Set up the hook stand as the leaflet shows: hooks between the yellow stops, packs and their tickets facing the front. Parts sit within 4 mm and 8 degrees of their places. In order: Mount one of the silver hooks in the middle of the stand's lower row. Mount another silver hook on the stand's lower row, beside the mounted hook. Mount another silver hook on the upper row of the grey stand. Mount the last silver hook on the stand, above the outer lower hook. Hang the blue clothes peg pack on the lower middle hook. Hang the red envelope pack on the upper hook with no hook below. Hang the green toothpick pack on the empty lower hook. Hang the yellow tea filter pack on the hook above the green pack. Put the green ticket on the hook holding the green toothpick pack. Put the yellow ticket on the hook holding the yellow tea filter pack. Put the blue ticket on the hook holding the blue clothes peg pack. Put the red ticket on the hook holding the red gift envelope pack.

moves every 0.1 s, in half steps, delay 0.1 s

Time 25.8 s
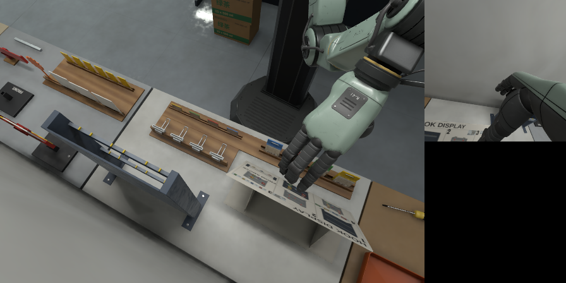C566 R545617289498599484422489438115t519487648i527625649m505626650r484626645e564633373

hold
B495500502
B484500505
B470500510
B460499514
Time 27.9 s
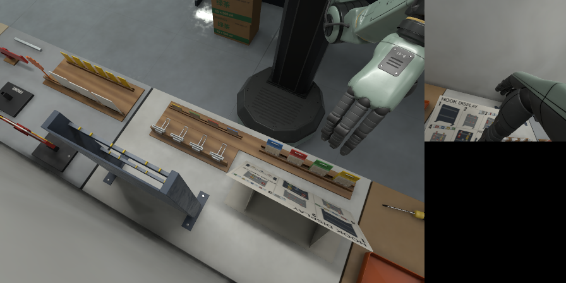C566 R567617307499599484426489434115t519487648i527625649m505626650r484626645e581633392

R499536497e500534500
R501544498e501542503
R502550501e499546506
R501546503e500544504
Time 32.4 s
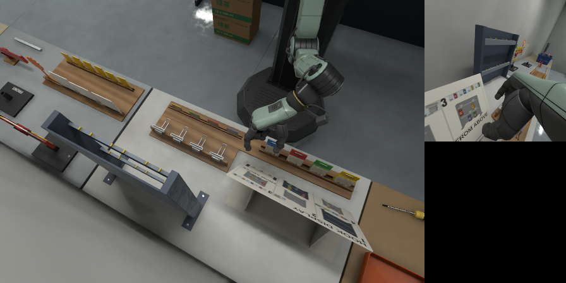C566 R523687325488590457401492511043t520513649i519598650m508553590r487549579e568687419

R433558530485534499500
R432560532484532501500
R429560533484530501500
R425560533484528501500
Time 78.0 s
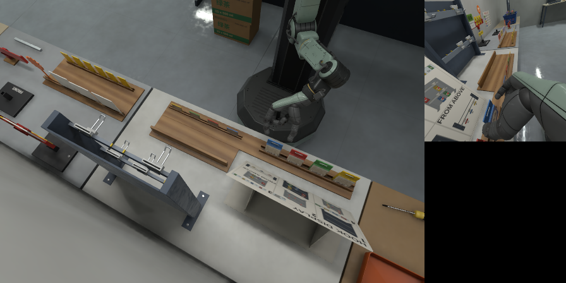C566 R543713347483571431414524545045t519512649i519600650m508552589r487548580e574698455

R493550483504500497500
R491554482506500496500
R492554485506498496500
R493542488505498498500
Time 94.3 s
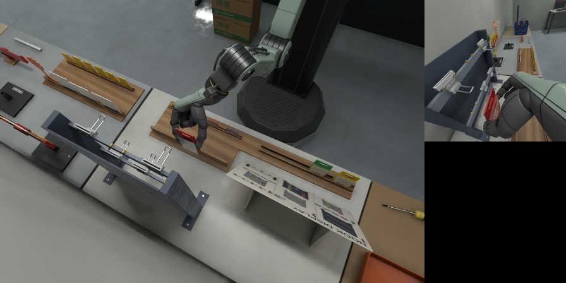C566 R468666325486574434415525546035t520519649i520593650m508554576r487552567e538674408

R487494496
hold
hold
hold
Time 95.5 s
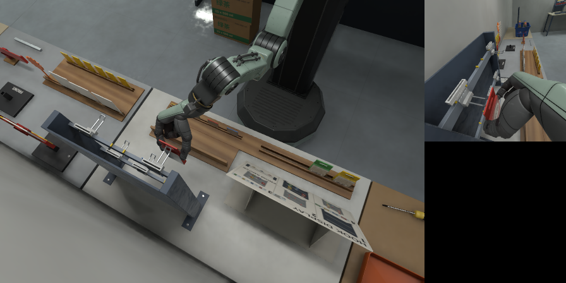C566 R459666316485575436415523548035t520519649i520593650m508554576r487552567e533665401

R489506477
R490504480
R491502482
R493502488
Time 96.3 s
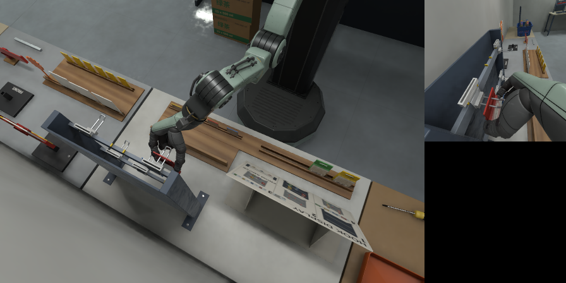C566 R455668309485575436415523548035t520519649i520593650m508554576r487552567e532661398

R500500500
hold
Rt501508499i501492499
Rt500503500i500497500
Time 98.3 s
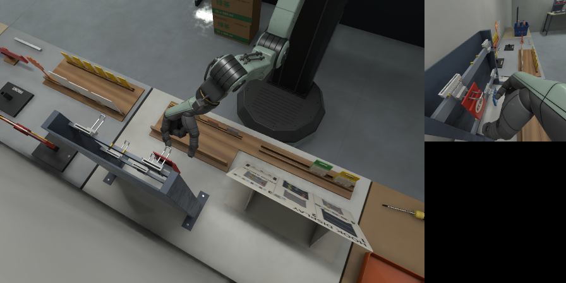C566 R466668321485575436415523548042t520514649i519598650m508552589r487549579e538671406

R600536508
R600540504500500500500
R600538504499500502500
R600538504
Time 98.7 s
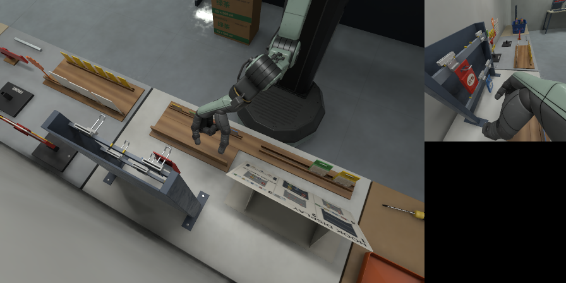C566 R487675324485574435415524547042t520514649i519598650m508552590r487549580e551681412

R600538504498500499500
R600538504
R598538503498498499500
R598538503
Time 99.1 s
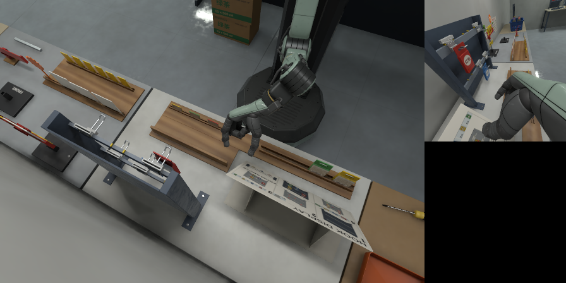C566 R509684325484573434415524547042t520514649i519598650m508552590r487549580e562687419

R598538503497500501500
R598536503
R598538505
R598538505498498499500
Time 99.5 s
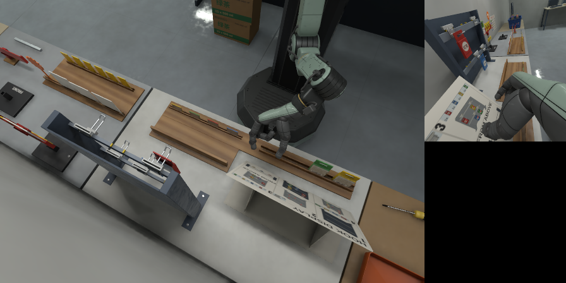C566 R531692325483572432415524546042t520514649i519598650m508552590r487549580e572690426

R598538505
R598536505
R598538503500500500500
R598536503
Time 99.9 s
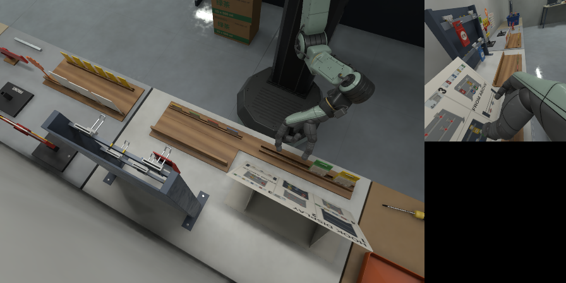C566 R555701326483571431414524546042t520514649i519598650m508552590r487549580e581692430

R598534505498498499500
R591532504498498499500
R582528504
R559518502
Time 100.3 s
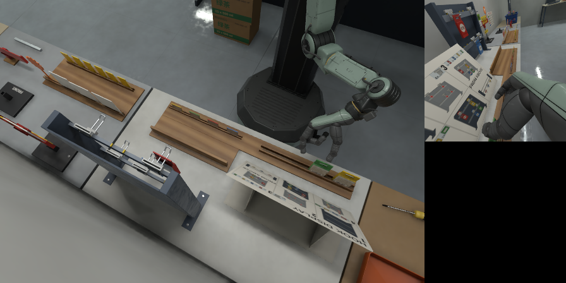C566 R574708326483570431414524545042t520514649i519598650m508552590r487549580e586692431

R535512501
R516504499
hold
hold
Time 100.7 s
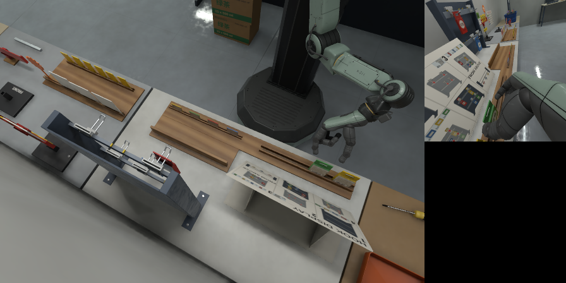C566 R583711326483570431414524545042t520514649i519598650m508552590r487549580e589691430

hold
R497510496t500498500i500502500
R496524494503500499500
R494538488504500497500
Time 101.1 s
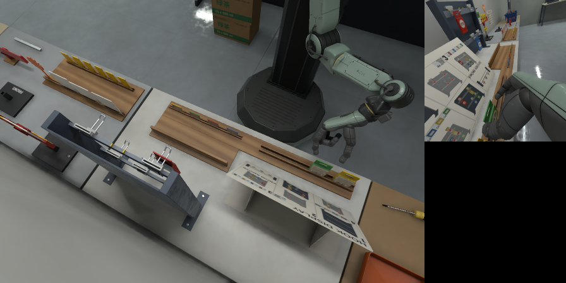C566 R583712326483570431414524545044t520513649i519599650m508552590r487549580e589691430

R493550483505500498500
R491556482505500498500
R493554483506500496500
R494542488
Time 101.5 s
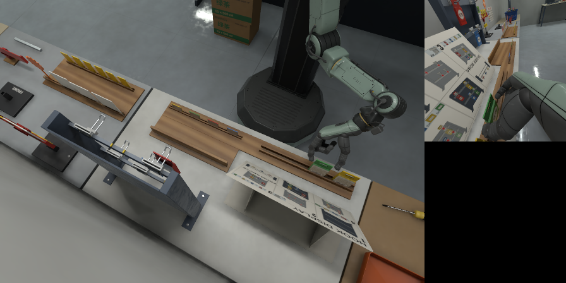C566 R582722323484573433415524546045t519512649i519600650m508552590r487549580e588690428

R495526493504500497500
R497512496
hold
R500500500
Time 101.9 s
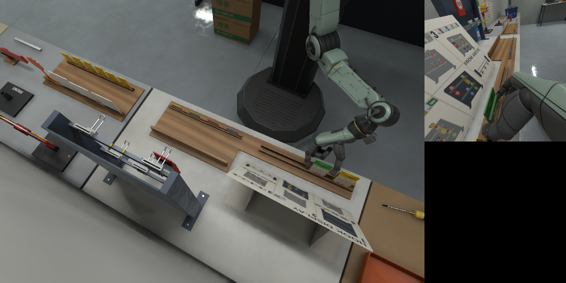C566 R581729321485575435415524547045t519512649i519600650m508552590r487549580e588690426

hold
Rt500502500i500498500
Rt500505500i500495500
hold
Rt500505500i500495500
Rt500504500i500495500
Rt500504500i500495500
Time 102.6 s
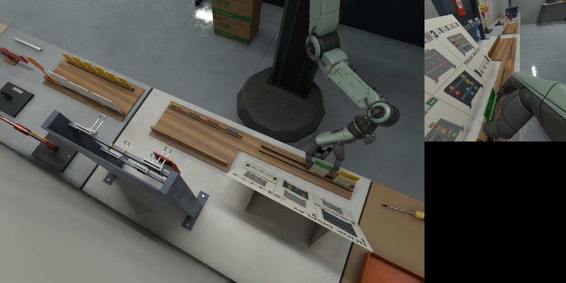C566 R581729321485575435415524547037t520517649i519595650m508552590r487549580e588690426

Rt500502500i500497500
Rt501506499i501494499m500500497r500500497
Rt501510499i501491499m500499496r500500496
hold
R500498500t500511499i501489499m500500496r500500497
R500492500m500500496r500500497
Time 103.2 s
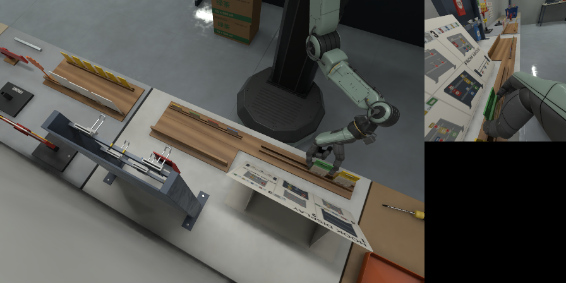C566 R581729321485575435415524547034t520519649i519593650m508551586r487549576e588690426

R500484500m500500496r500500497
R500476500m500500496r500500497
R500472500m500500496r500501497
R500468500
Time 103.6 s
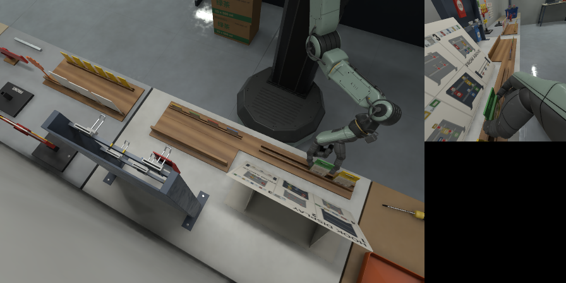C566 R581725321486575435415524547034t520519649i519592650m508552580r487549572e588689426

R496466500m500501497r500501497
R478466500496500503500
R453466502494500504500
R426466507494500504500m500502498r500501498
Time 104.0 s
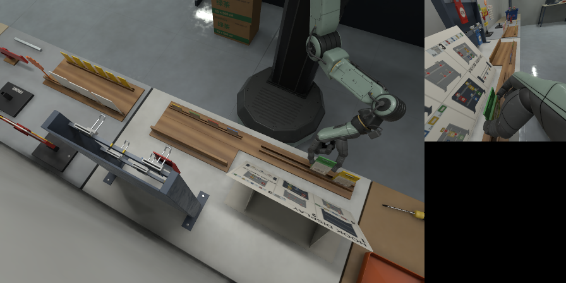C566 R579718321485574435415524547035t520519649i519592650m508553577r487550569e588689426

R407468513495500502500
R397482520
R397492522
R398498524
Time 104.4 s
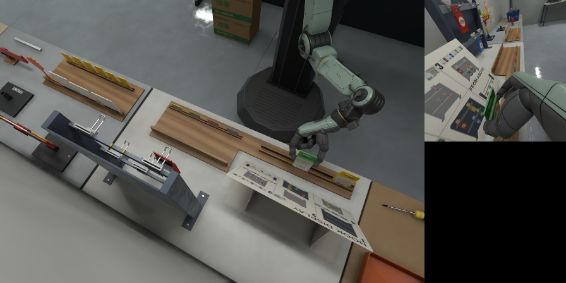C566 R557712324485572432414525545036t520519649i519592650m508555575r487551567e578693433

R398500524
R396502523
R395502525499502502500
R395500525
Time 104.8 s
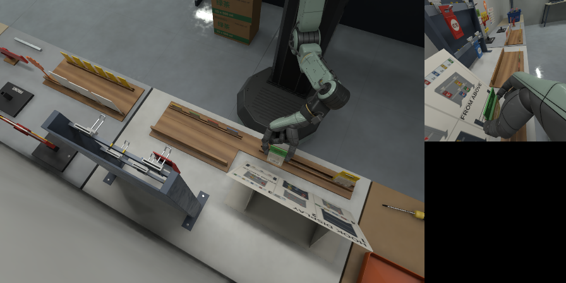C566 R537712329485572432414525545036t520519649i519592650m508555575r487551567e573695437

R398502524
R398500524
R395500525
R395502525
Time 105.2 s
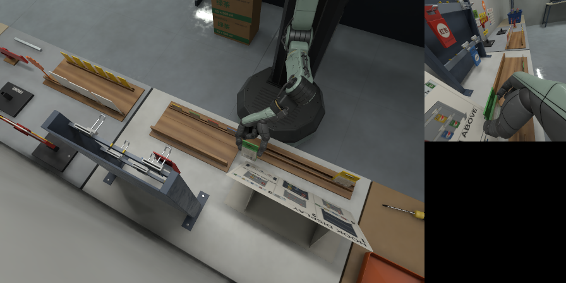C566 R514712335484572432414525545036t520519649i519592650m508555575r487551567e568696441

R398502524
R398500524
R396500523
R396500523
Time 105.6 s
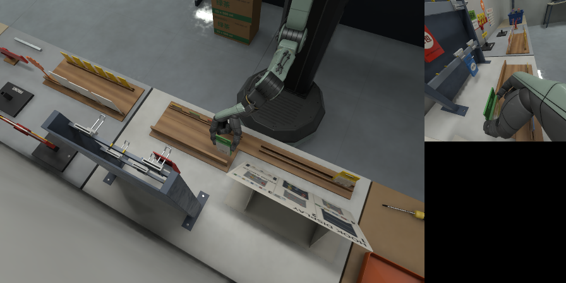C566 R491712340484572432414525545036t520519649i519592650m508555575r487551567e562695442

R396502523
R396502523
R396500523
R396500523
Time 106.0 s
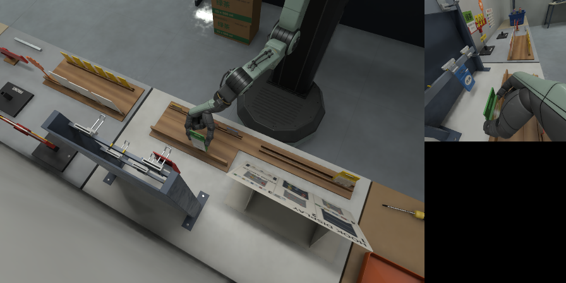C566 R468712346484572432414525545036t520519649i519592650m508555575r487551567e554693440

R396500523
R395500521
R394500518
R394500509503502499500
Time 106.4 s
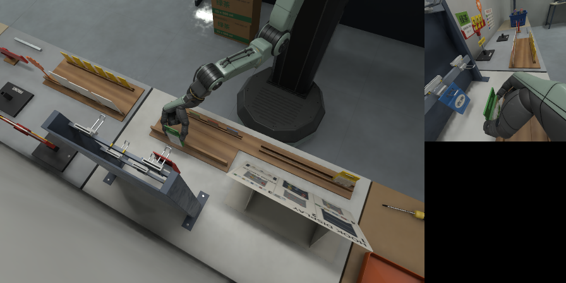C566 R442713352484571432414525545036t520519649i519592650m508555575r487551567e539688436

R395498501
R400498492505502498500
R411500486507502499500
R436498485504502500500
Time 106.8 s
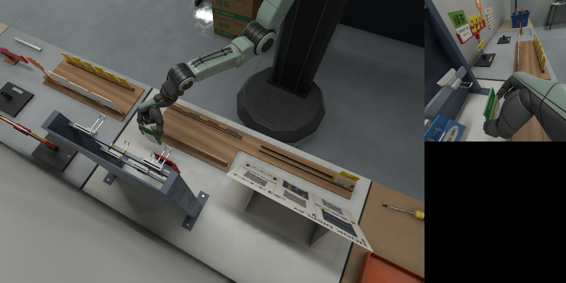C566 R422713353485573434415525546036t520519649i519592650m508555575r487551567e526680431

R463498489503500499500
R483496494
hold
hold
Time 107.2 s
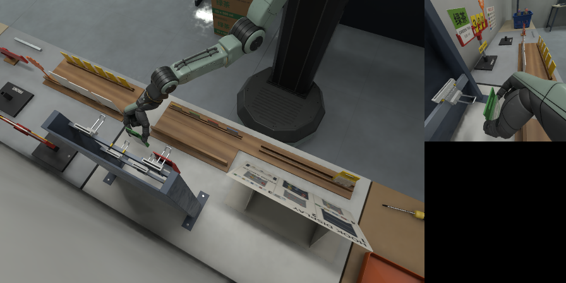C566 R412713351486575435415524547036t520519649i519592650m508555575r487551567e518673426

hold
hold
R499500488
R492502479499502502500
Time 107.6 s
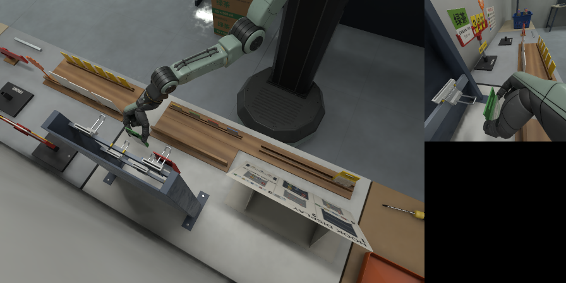C566 R412713351486575435415524547036t520519649i519592650m508555575r487551567e518673426

R487500472
R486500469
R487500472
R488502474
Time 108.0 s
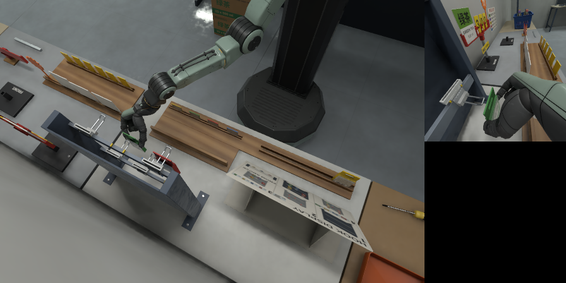C566 R409713345485574435415524548036t520519649i519592650m508555575r487551567e515668422

R487504476
R487508476
R489508477
R490504480
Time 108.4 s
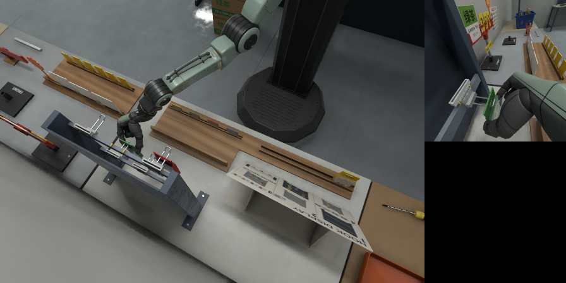C566 R406714340485574435415524548036t520519649i519592650m508555575r487551567e511662418

R493502483
R495502487
R497502492
hold
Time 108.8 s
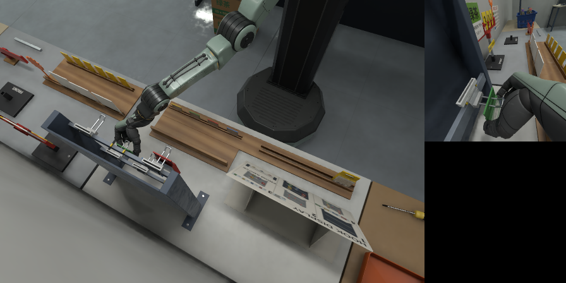C566 R405715336485574435415524548036t520519649i519592650m508555575r487551567e508656414

hold
R499500502
hold
hold
Rt500508499i501492499r500501500
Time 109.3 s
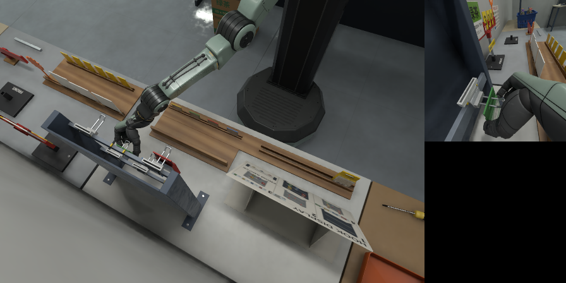C566 R404715335484574435415524548036t520519649i519593650m508555575r487551567e508655414

Rt500503500i500497500r500501500
Rt500499500i500501500r500499500
Rr500499500
Rt500499500i500501500
Rt500499500
Rt500497500i500503500
Rt500496500i500504500
Rt500497500m500500501r500500501
Rt500499500m500499506r500499506
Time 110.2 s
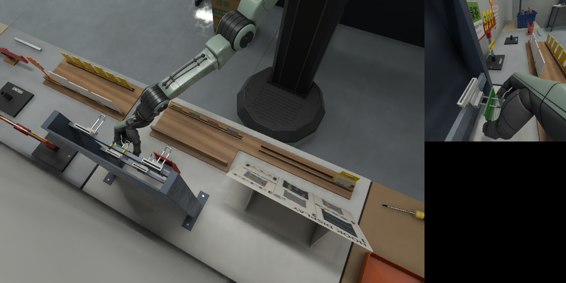C566 R404715335484574435415524548042t519514649i519597650m508555575r487551567e508655414

Rm500497509r500499508
R506498510m500498509
R512498521m500500507r500499506
R523498535m500501505r500499505
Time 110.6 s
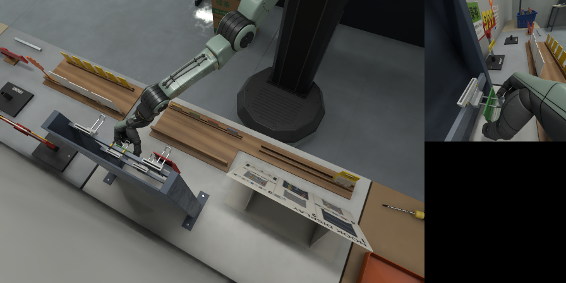C566 R405715336484575435415524548043t520513649i519598650m508552584r487550575e509657415

R530496543
R539496543m500500502
R556496531499498502500
R574496522501498503500
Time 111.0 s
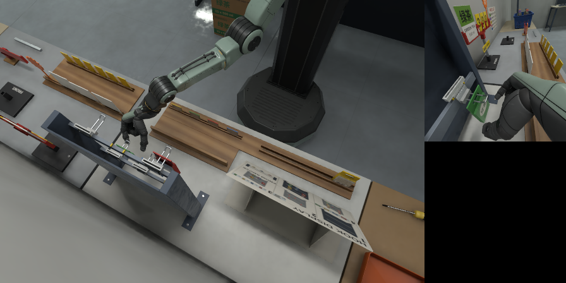C566 R411714345484574435415524548043t519513649i519598650m508553589r487549579e516670422

R587496508501500503500
R597496491500500504500
R602498482500500504500
R604498481500500504500
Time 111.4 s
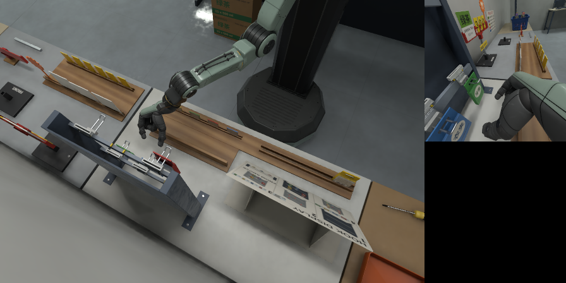C566 R429713347482574435415521548043t519513649i519598650m508553589r487549579e531682428

R604498481498498504500
R604498481498498504500
R604498481500500504500
R605498479500500504500
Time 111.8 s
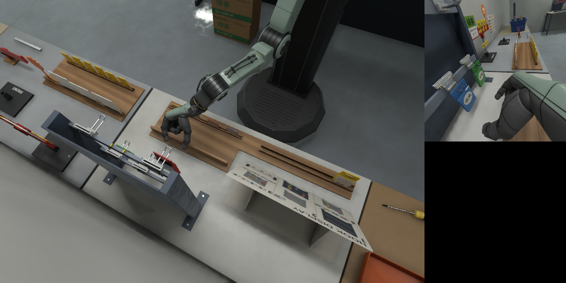C566 R452712343479573435414518548043t519513649i519598650m508553589r487549579e545689432

R605498479500498504500
R604498481500498504500
R604496481498500504500
R603496480498500504500
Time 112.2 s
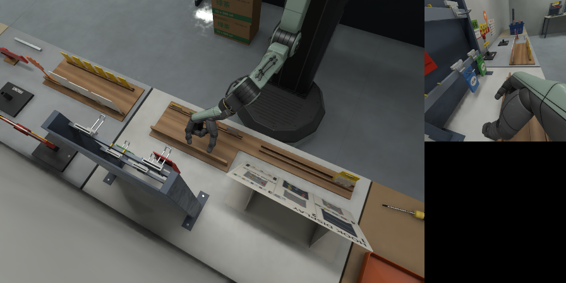C566 R474712339476572435413514548043t519513649i519598650m508553589r487549579e557693436

R603498478500500504500
R605498479500498504500
R605496479500498504500
R604498481500500504500
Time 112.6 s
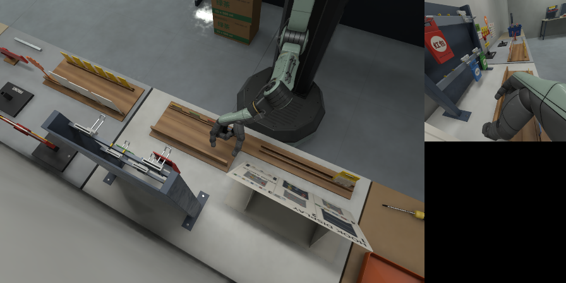C566 R497711335473571435413511548043t519513649i519598650m508553589r487549579e565695439

R604498481500500504500
R604498481500498504500
R605496479
R605498479498498504500
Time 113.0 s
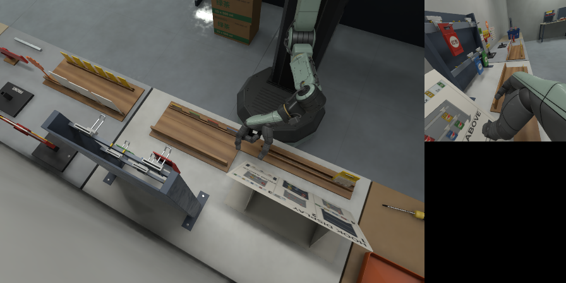C566 R519710331470570435413508548043t519513649i519598650m508553589r487549579e571695438

R605498479500500504500
R604498481500500504500
R604496481500498504500
R606496482500498504500
